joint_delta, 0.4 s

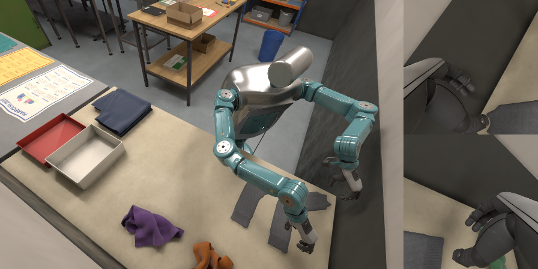R joints 103 24 -59 57 64 -76 9, 743 -196 953, 0 0 -100, 95 31 0, 45, tips 15 17 124, 21 76 125, 4 77 125. L joints 120 18 -91 83 66 -90 82, 651 84 953, 0 0 -100, -95 -31 0, 45, tips 15 -17 124, 21 -77 125, 4 -77 125. Torso joints 154. Base. Camera 752 -605 1684, -57 24 -79, 30 95 7

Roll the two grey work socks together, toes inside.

R459511497533483525519500t500500500i500500500m500500500 L466512487525470518524501t500500500i500500500m500500500 B500500500
